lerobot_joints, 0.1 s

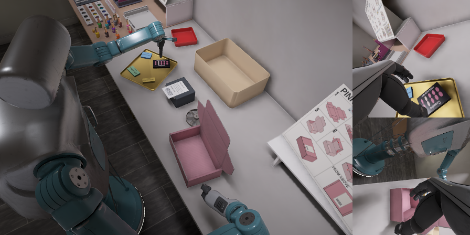R joints 38 48 -10 83 98 -104 -119, 471 -340 181, 39 30 -87, -57 82 2, 73, tips 15 3 124, 21 91 125, 4 90 125. L joints 48 36 -19 68 6 -90 69, 573 520 117, 0 0 -100, -31 -95 0, 74, tips 15 -2 125, 21 -91 126, 4 -92 126. Torso joints 303. Base. Camera 229 -534 1030, 22 53 -81, 93 -38 1
{"right_j1.pos": 38.3, "right_j2.pos": 48.1, "right_j3.pos": -9.6, "right_j4.pos": 83.3, "right_j5.pos": 98.5, "right_j6.pos": -103.7, "right_j7.pos": -118.7, "right_grip.pos": 76, "right_thumb_x.pos": 15.0, "right_thumb_y.pos": 2.6, "right_thumb_z.pos": 124.4, "right_index_x.pos": 20.8, "right_index_y.pos": 91.0, "right_index_z.pos": 125.2, "right_middle_x.pos": 4.0, "right_middle_y.pos": 90.4, "right_middle_z.pos": 125.1, "left_j1.pos": 48.4, "left_j2.pos": 36.5, "left_j3.pos": -18.6, "left_j4.pos": 68.3, "left_j5.pos": 5.5, "left_j6.pos": -90.1, "left_j7.pos": 68.7, "left_grip.pos": 77, "left_thumb_x.pos": 14.5, "left_thumb_y.pos": -2.3, "left_thumb_z.pos": 124.6, "left_index_x.pos": 21.4, "left_index_y.pos": -90.9, "left_index_z.pos": 125.9, "left_middle_x.pos": 4.1, "left_middle_y.pos": -91.8, "left_middle_z.pos": 125.6, "t1.pos": 302.9, "forward.pos": 0.0, "left.pos": 0.0, "turn_left.pos": 0.0}

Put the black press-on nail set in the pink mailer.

{"right_j1.pos": 38.3, "right_j2.pos": 48.1, "right_j3.pos": -9.6, "right_j4.pos": 83.3, "right_j5.pos": 98.5, "right_j6.pos": -103.7, "right_j7.pos": -118.7, "right_grip.pos": 76, "right_thumb_x.pos": 15.1, "right_thumb_y.pos": 2.7, "right_thumb_z.pos": 124.4, "right_index_x.pos": 20.7, "right_index_y.pos": 91.2, "right_index_z.pos": 125.1, "right_middle_x.pos": 4.1, "right_middle_y.pos": 90.1, "right_middle_z.pos": 124.9, "left_j1.pos": 47.2, "left_j2.pos": 35.7, "left_j3.pos": -18.7, "left_j4.pos": 65.3, "left_j5.pos": 5.1, "left_j6.pos": -86.2, "left_j7.pos": 69.1, "left_grip.pos": 73, "left_thumb_x.pos": 15.5, "left_thumb_y.pos": -8.3, "left_thumb_z.pos": 124.6, "left_index_x.pos": 20.9, "left_index_y.pos": -88.5, "left_index_z.pos": 125.9, "left_middle_x.pos": 4.1, "left_middle_y.pos": -89.2, "left_middle_z.pos": 125.1, "t1.pos": 302.8, "forward.pos": 0.0, "left.pos": 0.0, "turn_left.pos": 0.0}
